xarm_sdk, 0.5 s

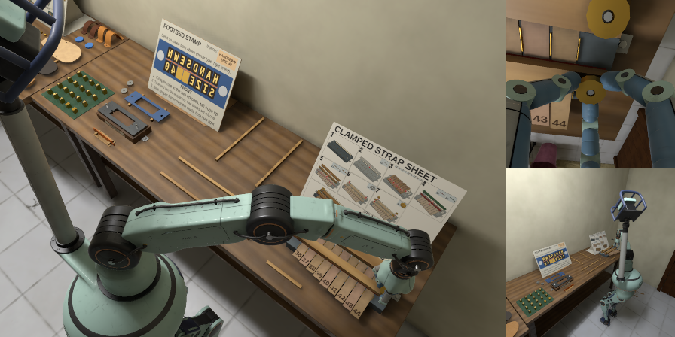R 377 -560 885, 0 -1 -100, -34 -94 1, 23, tips 0 -20 146, 17 10 146, -17 10 146. Base. Camera -167 -527 1954, 47 39 -79, 64 -77 0
arm.set_servo_cartesian([376.8, -559.6, 885.5, 179.6, -0.2, -19.8])
arm.set_gripper_position(140)
arm.move_thumb(0.0, -19.5, 145.7)
arm.move_index(16.8, 10.1, 146.0)
arm.move_middle(-17.4, 9.7, 145.7)
base.move(0.0, 0.0, 0.0)

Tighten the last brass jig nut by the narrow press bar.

arm.set_servo_cartesian([377.4, -559.9, 885.9, 180.4, -0.4, -87.0])
arm.set_gripper_position(53)
arm.move_thumb(0.0, -6.6, 139.7)
arm.move_index(0.4, 0.8, 136.9)
arm.move_middle(-0.6, 0.2, 136.6)
base.move(0.0, -0.1, 0.0)
